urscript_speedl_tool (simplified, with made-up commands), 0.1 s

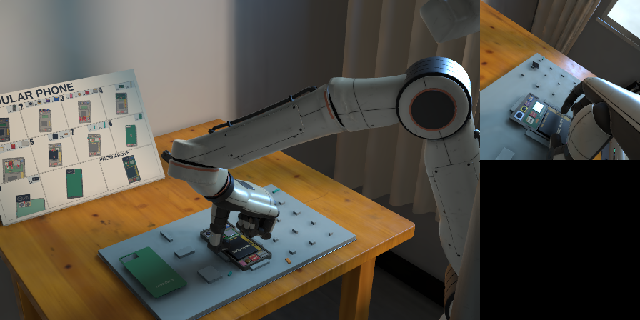R -2 725 1042, -6 100 8, 79 0 61, 29, tips 23 32 158, 24 101 157, 9 63 90, -14 60 80, -32 59 73. Camera 1511, 0 45 89, 100 0 0

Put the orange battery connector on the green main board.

speedl(in_tool([-0.031, 0.002, -0.030, 0.00, -0.31, 0.00]), a=5)
rq_move(202)
set_thumb([0.000, 0.000, 0.000])
set_index([0.000, 0.000, 0.000])
set_middle([0.000, -0.010, 0.025])
set_ring([0.000, -0.001, 0.026])
set_little([-0.001, -0.002, 0.022])
